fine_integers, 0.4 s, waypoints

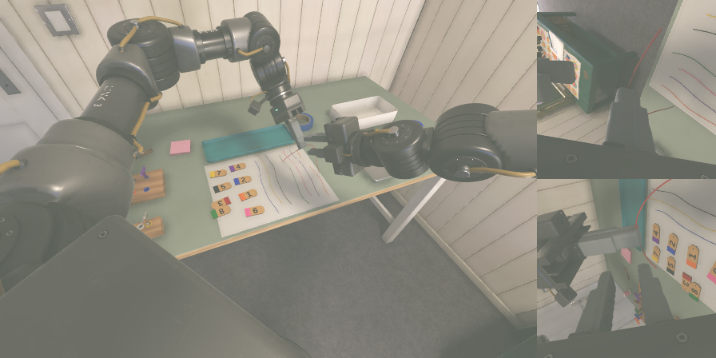R 525 185 242, 27 83 -50, -16 -47 -87, 24. L 563 227 201, -21 -65 -73, 44 60 -67, 0. Camera 116 43 587, 56 36 -74, 54 -84 0
52521,18481,24248,-20726,3279,-1866,2420,56274,22728,20133,-7920,-27849,11469,0

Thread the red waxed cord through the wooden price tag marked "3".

52621,18828,24097,-20723,3279,-1861,2420,56171,21995,23008,-4299,-27039,12544,28
